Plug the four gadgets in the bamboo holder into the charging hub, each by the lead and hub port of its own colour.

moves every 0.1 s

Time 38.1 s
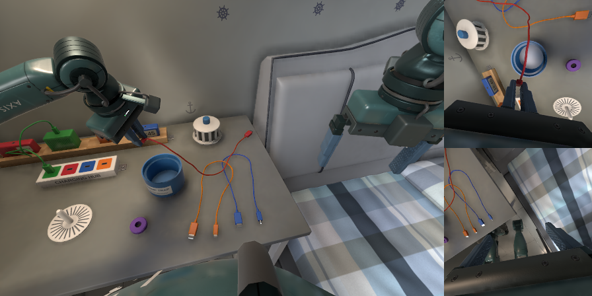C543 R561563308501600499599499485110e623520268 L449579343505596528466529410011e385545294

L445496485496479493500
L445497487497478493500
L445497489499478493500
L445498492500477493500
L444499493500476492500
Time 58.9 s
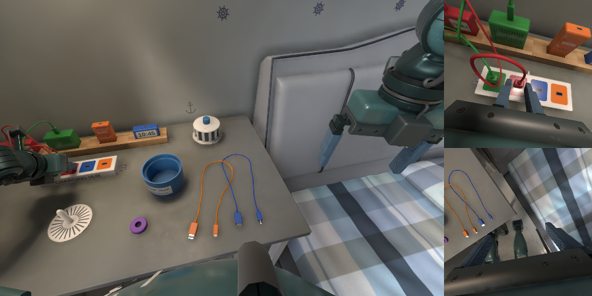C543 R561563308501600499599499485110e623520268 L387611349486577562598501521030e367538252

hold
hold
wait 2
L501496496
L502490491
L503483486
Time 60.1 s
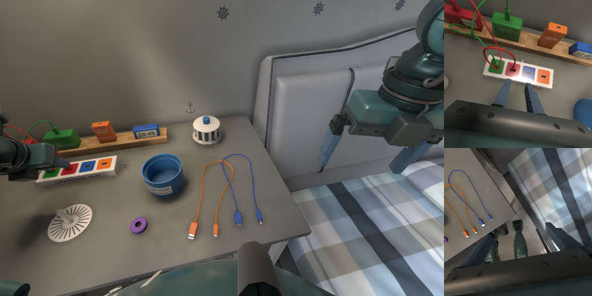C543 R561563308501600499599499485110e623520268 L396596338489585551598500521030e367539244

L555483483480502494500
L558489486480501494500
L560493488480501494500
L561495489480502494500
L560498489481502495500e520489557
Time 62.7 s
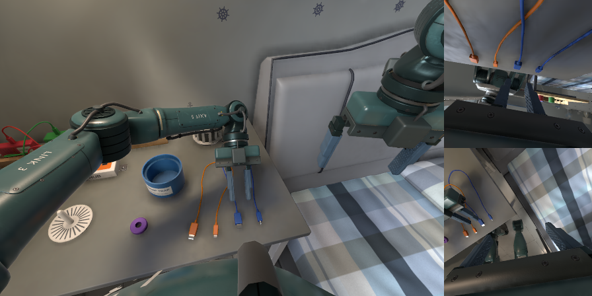C543 R561564308501600499599499485110e623520268 L513607317507561421600499508030e449554321

L499510492
L498516488501500501500
L498520486502499501500
L498520488502499500500
L499517492
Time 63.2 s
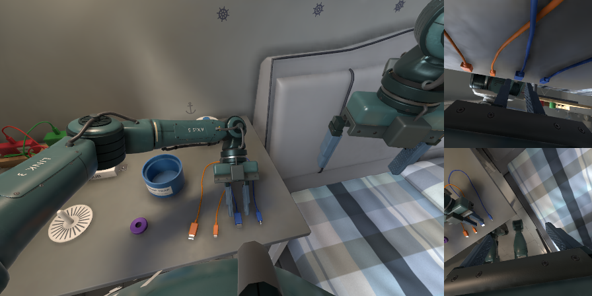C543 R561564308501600499599499485110e623520268 L512616311507563423600500509030e445558320

L500514495
L500511498
L500506499
hold
hold
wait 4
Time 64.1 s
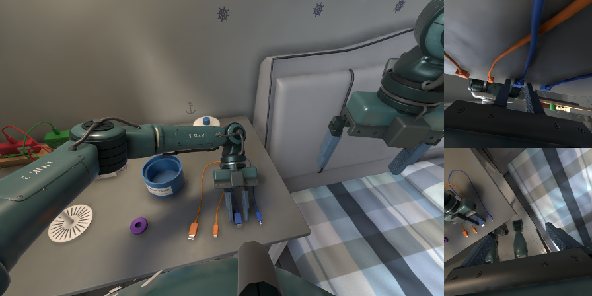C543 R561564308501600499599499485110e623520268 L512619310507563422600500509030e445560319

L500501499500500500470
L500500499
hold
hold
hold
hold
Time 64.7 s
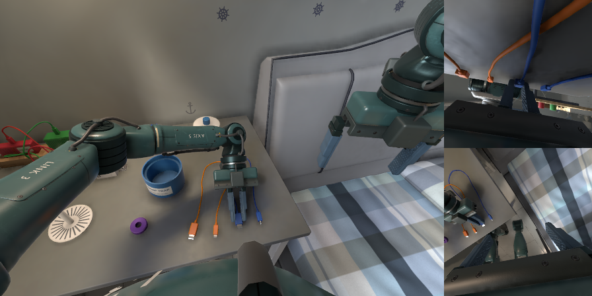C543 R561564308501600499599499485110e623520268 L512619310507563422600500509017e445560319

hold
hold
L500494500e499493503
L500488500
L500482501
L498478500501500500500
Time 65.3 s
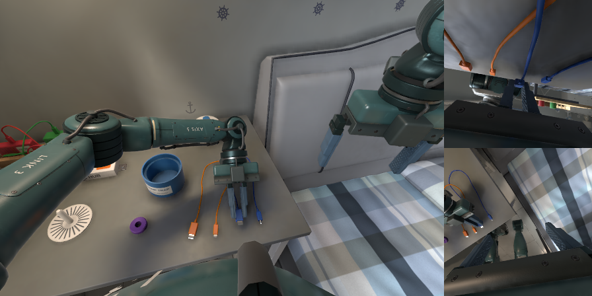C543 R561563308501600499599499485110e623520268 L512613310507563423600500509017e444557320

L493473502504500500500
L486470503507500501500
L474469506510500502500
L463469508513500503500
L454473509515499503500
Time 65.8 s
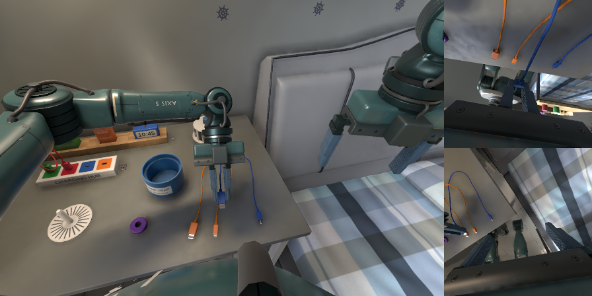C543 R561563308501600499599499485110e623520268 L499597313505576436600501509017e430544321

L451479510516499503500e452470488
L449484511516500503500
L448488511516500503500
L446492511517499503500
L445494512517499503500
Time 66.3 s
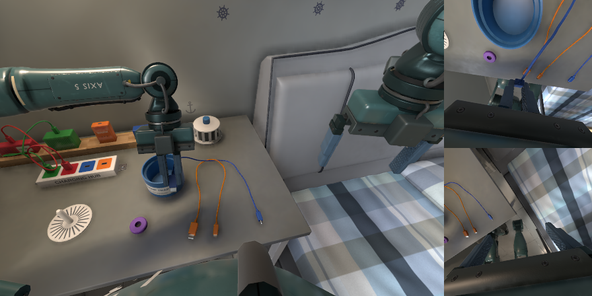C543 R561563308501600499599499485110e623520268 L471590319503593463599502512017e404532311

L445496512517499503500
L445498512518499503500e459494462
L445500513518499503500e462496459
L446501514518499503500
L446504514519499504500
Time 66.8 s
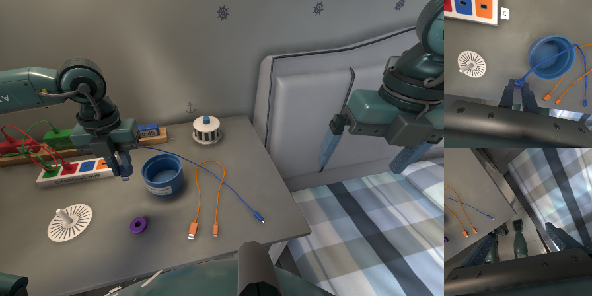C543 R561563308501600499599499485110e623520268 L442589327499600495599502514017e382531290

L446504514520499504500
L446506515521498504500
L446508517521498503500
L447511518522498504500
L449512519524498504500
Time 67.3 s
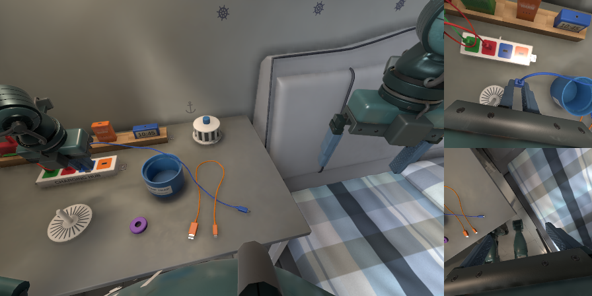C543 R561563308501600499599499485110e623520268 L413594336492594534598502518017e369536263

L456515520524498504500
L465518520523498504500
L481516516518498503500
L495512510511499501500
L501507505
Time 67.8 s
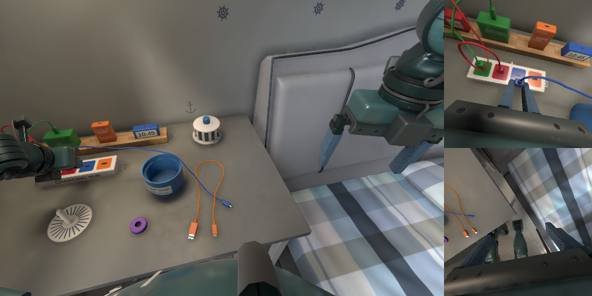C543 R561563308501600499599499485110e623519268 L401601344487578561598500521017e367538250

L501503502502500500500
hold
L500500500
hold
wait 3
L499502505
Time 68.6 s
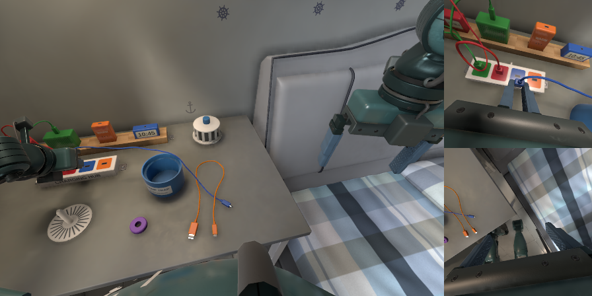C543 R561563308501600499599499485110e623519268 L401601344487578562598500521017e367538251

L498504510
L496507515499500500500
L496508517
L497509513
L498509506
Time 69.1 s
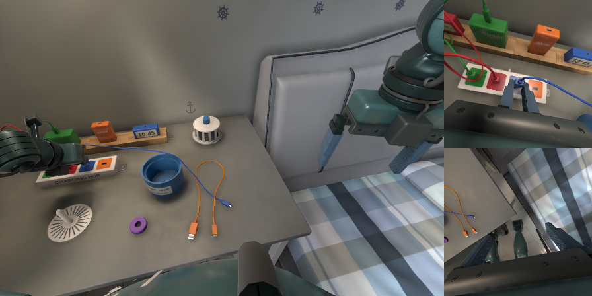C543 R561563308501600499599499485110e623519268 L399605351487578561598500521017e368538258

L499506502
hold
hold
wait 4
L500500499501500499500
L500501499
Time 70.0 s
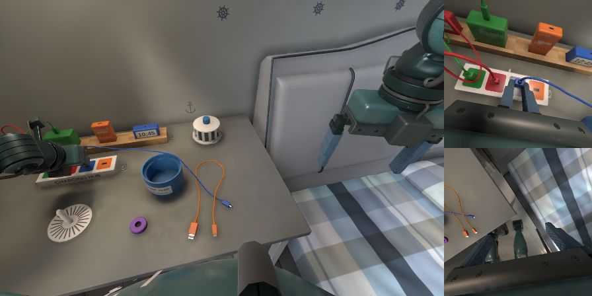C543 R561563308501600499599499485110e623519268 L399607351487578561598500521017e368538258

L500503499
L500505500
L500507499
L500507497499500500500
L500510495497500500500
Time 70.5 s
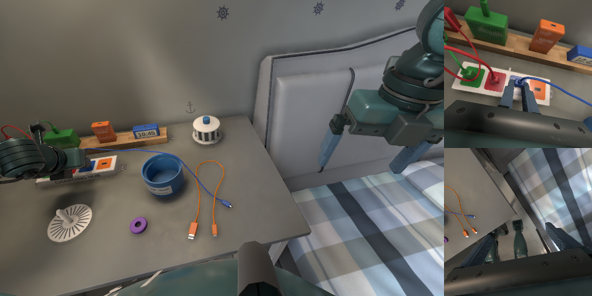C543 R561563308501600499599499485110e623519268 L399608351487577562598499521017e368538258

L499514492495499499500
L499517490494499499500
L499520489494499499500
L499520488493499499500
hold
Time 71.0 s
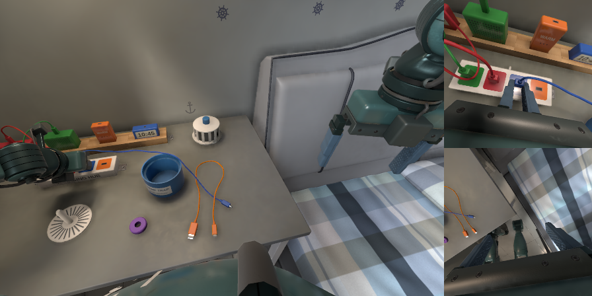C543 R561563308501600499599499485110e623520268 L399610351487577563598499521017e368538259

hold
L499515489
L500510493495499499500
L500504496497500500500
L500501499499501500500
L500498500500501500500
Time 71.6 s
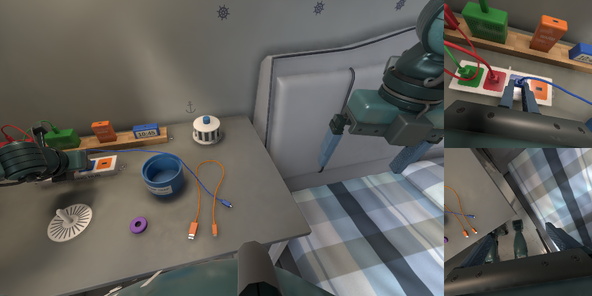C543 R561563308501600499599499485110e623519268 L399610351487577563598499520017e368538259

L500497501
hold
hold
hold
hold
L500498500501500500513
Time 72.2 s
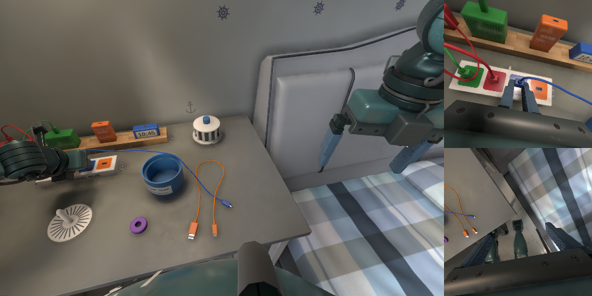C543 R561563308501600499599499485110e623519268 L399610351488578562598500520017e368538259

L500499500
hold
hold
hold
hold
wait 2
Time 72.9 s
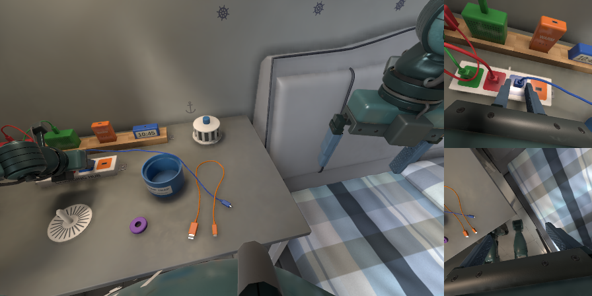C543 R561563308501600499599499485110e623519268 L399610351488577562598499520030e368538259

L501495496
L502490491
L503484487
L504481483498500499500
L508479478493502496500e499502476
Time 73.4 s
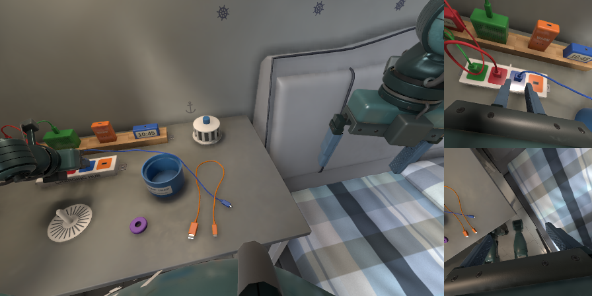C543 R561563308501600499599499485110e623519268 L400605347488577562598499520030e367537253

L515479472488505492500e500504478
L528481469481509487500
L540483467476513484500
L549486468475516483500
L553489470475517484500
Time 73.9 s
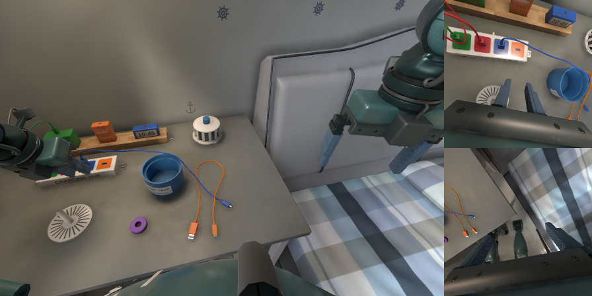C543 R561563308501600499599499485110e623519268 L416594330516594531598481506030e367538249

L556492473475518487500
L558495475475519489500
L558497478477519493500
Re500499500 L556499480479518497500e521492561
L555502482480517501500e529492566
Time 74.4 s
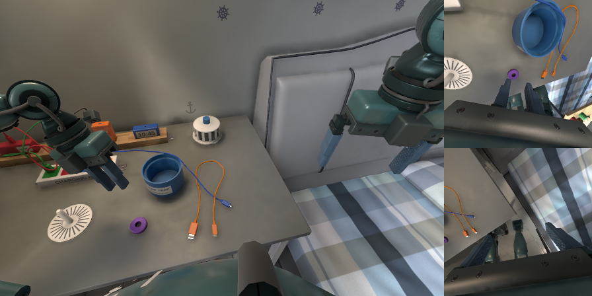C543 R561563308501600499599499485110e623519268 L446591316533593481592464486030e373535276

Re500500500 L554504485481516504500e539493568
L553507486482515509500e550496568
L551509489483514513500e563498566
L549512491482512518500
L545516494482510521500
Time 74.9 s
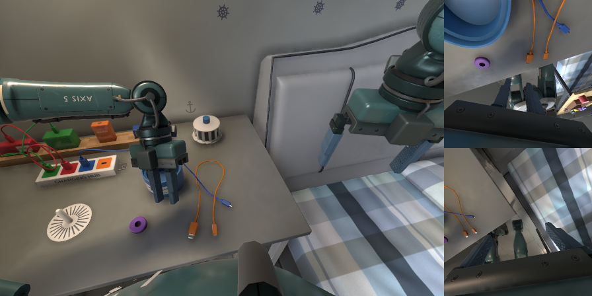C543 R561563308501600499599499485110e623519268 L474595310505583444593476472030e403533311

L538519498483508522500
L528521501484505521500
L515518503489503516500
L505514503494501510500
L500508502497500504500
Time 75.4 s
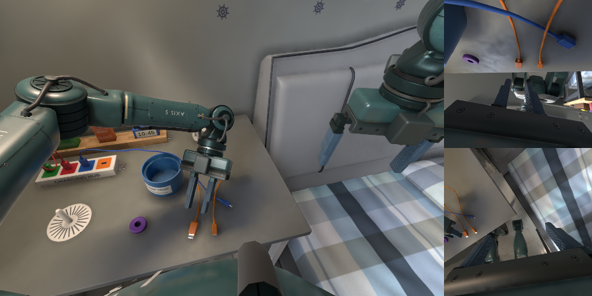C543 R561563308501600499599499485110e623519268 L486604310475564427594499467030e435542322

L500503501
hold
hold
hold
L498504497501500500500
